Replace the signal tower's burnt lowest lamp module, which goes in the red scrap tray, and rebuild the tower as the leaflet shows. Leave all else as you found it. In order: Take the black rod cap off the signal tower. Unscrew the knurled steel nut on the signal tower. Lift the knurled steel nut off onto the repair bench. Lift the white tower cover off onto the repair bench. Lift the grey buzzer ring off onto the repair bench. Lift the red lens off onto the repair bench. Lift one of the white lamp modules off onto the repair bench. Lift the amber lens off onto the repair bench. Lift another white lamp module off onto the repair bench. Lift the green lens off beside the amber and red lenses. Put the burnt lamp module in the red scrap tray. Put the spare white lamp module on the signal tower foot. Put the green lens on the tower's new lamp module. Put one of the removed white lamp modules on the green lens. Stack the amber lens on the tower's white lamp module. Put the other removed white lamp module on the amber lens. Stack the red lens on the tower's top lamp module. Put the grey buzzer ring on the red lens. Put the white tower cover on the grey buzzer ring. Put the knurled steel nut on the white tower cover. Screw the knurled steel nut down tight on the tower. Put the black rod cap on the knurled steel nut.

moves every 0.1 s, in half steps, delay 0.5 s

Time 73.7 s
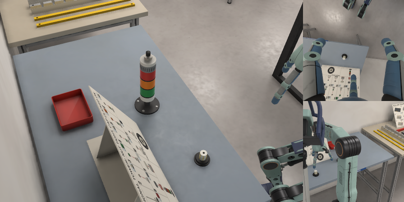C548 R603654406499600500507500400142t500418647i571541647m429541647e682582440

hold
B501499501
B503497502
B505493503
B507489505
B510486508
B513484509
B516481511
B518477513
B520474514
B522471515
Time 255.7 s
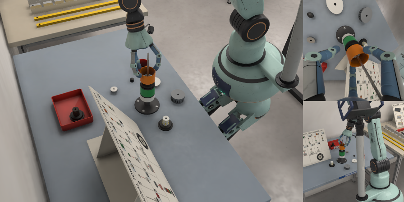C548 R496690461521593471551464422064t500454646i533516646m467516646e557592502

hold
Ri491499498m509499498
Ri497500500m503500500
Rt500499500i501501500m499501500
R500498500t500496500i503502500m497502500
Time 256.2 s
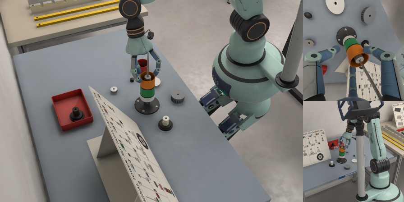C548 R496694461520594471551465422064t500454646i533516646m467516646e555593501

R500484503t500497500i503502500m497502500
R501470508t500501500
R502470533i505504500m495504500
R501476558i504504500m496504500
R509486577i503504500m497504500
R520496576
R540500546506500502500
R557500503511500506500i500501500m500501500
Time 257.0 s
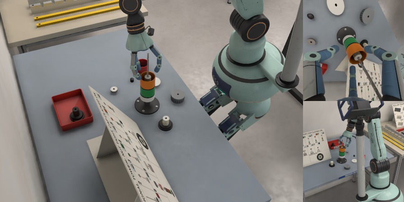C548 R496690462520594471551465422070t500452646i537518647m464518647e557592502

R570500462514500509500
R571502437515500510500
R562506419515498510500
R549512410516498508500
R531518406516500508500
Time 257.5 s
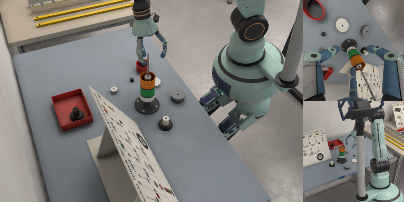C548 R503688478519594473551467421076t500454646i540522647m460522647e564588507

R514524402514500509500
R498530402512500510500
R490538406512500510500
R487556422509500508500
R487574440508500506500
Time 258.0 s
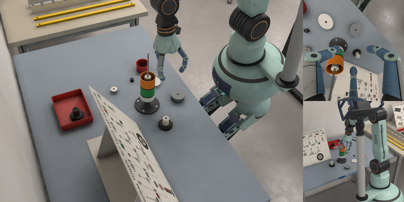C548 R518690459509599487554484418076t500454646i540523646m461523647e576584507

R491576464
R496566486
R500548497
R500530500
R499514502
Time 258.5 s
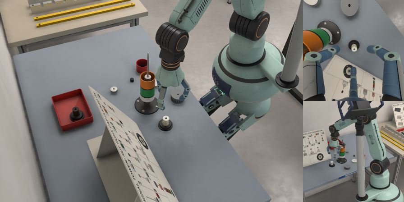C548 R517699437502600499555498417076t500454646i540523646m461523647e565591492

hold
hold
hold
R500506500t500506500i495497500m505497500
R500510500t500512500i490494500m510494500
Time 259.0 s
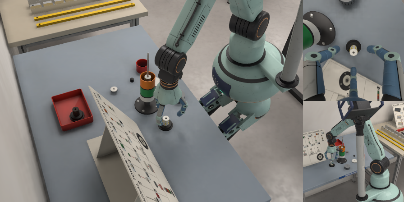C548 R516715432500600500555500416076t500454646i540523646m461523647e558597483

R499512502t500512500i490494500m510494500
R500514503t500512500i490494500m510494500
R502514501t500512500i489494500m511494500
R500512500t500502499i497498499m503498499
R500512500t500505498i492496497m508496497
R500512500t500501500i499499500m501499500
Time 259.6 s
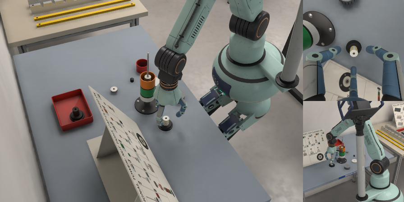C548 R516716432500600500555500416067t500459646i536521647m464521647e558598482

R500512500t500505500i495497499m505497499
R500512500t500507499i493496498m507496498
R500508500t500501501i499500501m501500501
Rt500501500i499499500m501499500
Rt500497501i503502502m497502502
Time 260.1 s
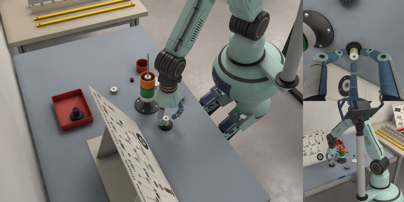C548 R516720432500600500555500416040t500472646i524514646m476514646e556599481

hold
Rt500503501i498499501m502499501
hold
Rt500504500i496498500m504498500
Rt500505500i496498500m504498500
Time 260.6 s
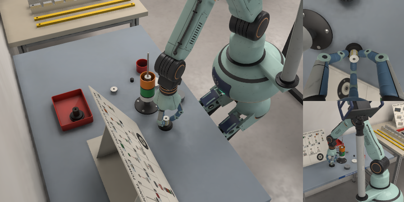C548 R516722432500600500555500416030t500476646i520511646m480511646e556600480

Rt500505500i496498500m504498500
Rt500505500i496498500m504497500
Rt500501499i499499499m501499499
Rt500504498i495497497m505497497
Rt500507496i491495495m509495495
Rt500509496i488494494m512494494
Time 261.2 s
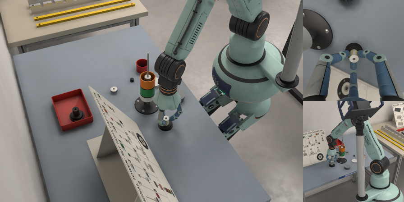C548 R516722432500600500555500416023t500481647i517510646m483510647e556600480

R500496500i489494495m511494495
R500480500
R500458500
R497428503
R495404506
R492396509
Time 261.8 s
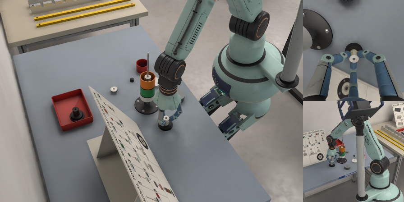C548 R516722432500600500555500416018t500484646i515509646m485509646e556600480

R488392514
R486394520
R485396521
R483396520
R482396522
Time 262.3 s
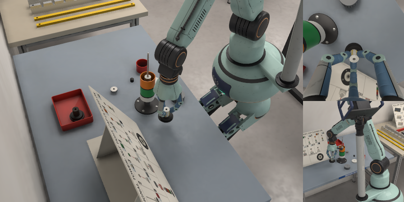C548 R515707433500600500555500417018t500484646i515509646m485508646e561594486

R481398526
R477398531
R470412543m511496495
R461430553
R459464559
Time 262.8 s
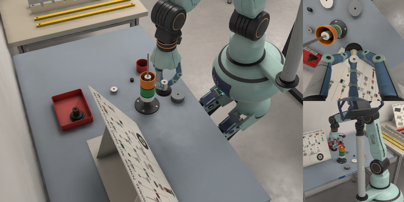C548 R512681437500600500555500416018t500484646i515509646m485508646e569588497

R460492558
R472510539
R486518520
hold
R499504502
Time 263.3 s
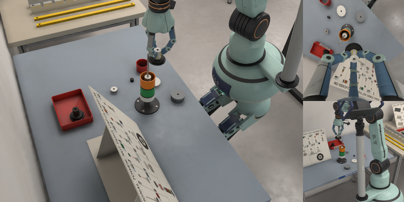C548 R506655447500600500555500416018t500484646i515509646m485509646e572586502

hold
hold
hold
R498500499497500497500
R497502500495500496500
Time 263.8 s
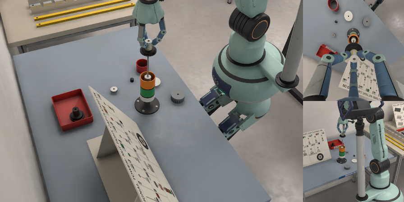C548 R499654457500600500555500416018t500484646i516509646m486509646e571586503

R499508502
R500510500500500497500t500507497i488493494
R500510500
R500512500
R500512500
R500510500
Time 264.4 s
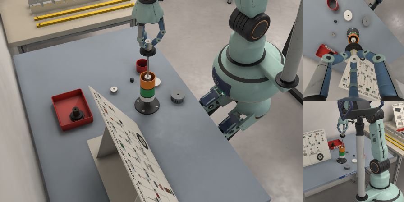C548 R498655457501600499555498416018t500484646i516509646m486509646e571586503

R500510500
R500510500
R500510500
R500510500
R500512500
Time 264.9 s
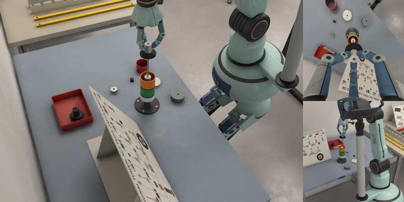C548 R498658457503600498555497416018t500484646i516509646m486509646e570587503

R502512501
R500510500
R500510500
R500510500
R500510500
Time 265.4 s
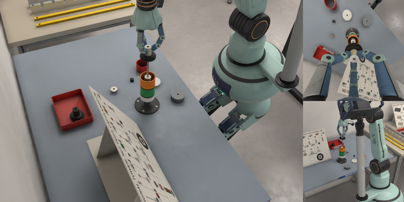C548 R498661457503600498555497416018t500484646i516509646m486509646e570587502

R500512500
R500512500
R500510500
R500508500
R500506500
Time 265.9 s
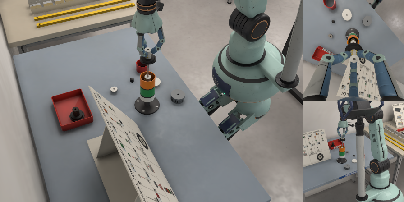C548 R498664457503600498555497416018t500484646i516509646m486509646e569587502

Ri487494494
hold
hold
R500522500
R500546500
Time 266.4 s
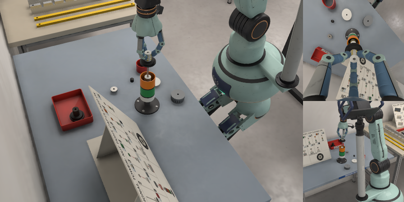C548 R498666457503600498555497416018t500484646i516509646m486509646e569587502

R502558501
R502556501
R500546500
R500530500
R502518501
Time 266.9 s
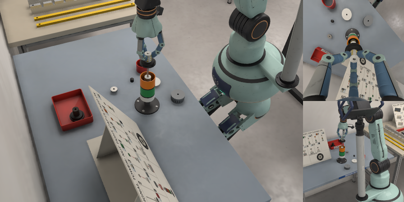C548 R498669457503600498555497416018t500484646i515509646m485509646e569587502

R500510500
R500506500
R500502500
hold
hold
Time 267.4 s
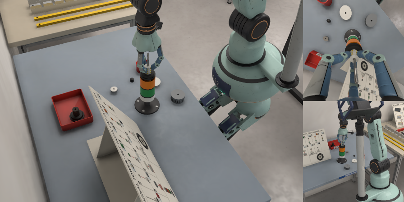C548 R498682457503600498555497416018t500484646i515509646m485509646e566589500

Rt500505498i491495495m508496496
Rt500502500i497498499m503499499
Rt500499500i501501500m499501500
R500496500t500497500i503502500m497502500
R499482502t500495500i504503500m496503500
R498468509t500482500i515508500m485508500
R495468537t500479500i517510500m482510500
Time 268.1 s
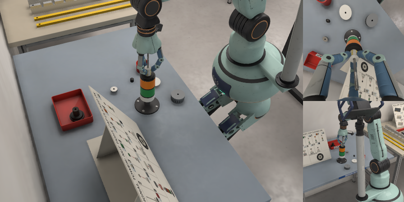C548 R498683457503600498555497416019t500484646i516509646m485509646e565589500

R493480567t500483500i514508500
R490506588
R489534595i503501500
R489554592502500501500
R491566589502500504500
R492570585
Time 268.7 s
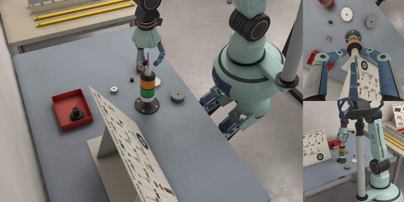C548 R498678461503600498555497416048t500468647i528516647m473516647e567588502

R492574585503500503500
R490574580
R491576576503500503500
R494572563
R497564547503500503500
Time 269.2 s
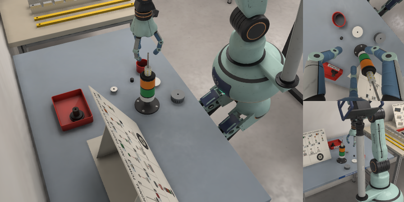C548 R495688485502600498555497417065t500460647i535520647m465521646e569587506

R498548527
R498532512
R499514502
hold
hold
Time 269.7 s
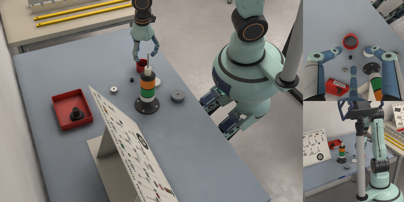C548 R493706504501600499555499417065t500460647i535520647m465521646e559590508

hold
R501514498
R501526498
R500530500
R500526500
